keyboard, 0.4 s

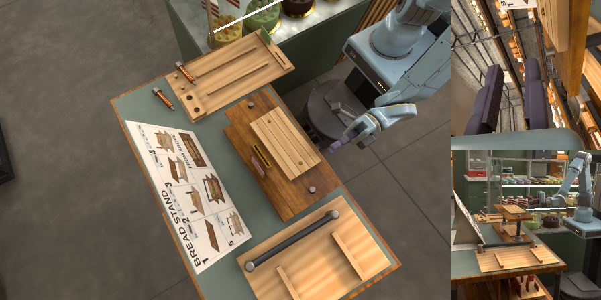R 250 636 212, -84 14 -52, 12 99 7, 22. Base. Camera 853, -5 95 32, 100 5 0

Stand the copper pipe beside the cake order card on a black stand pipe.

> d1 r30 s1 z13
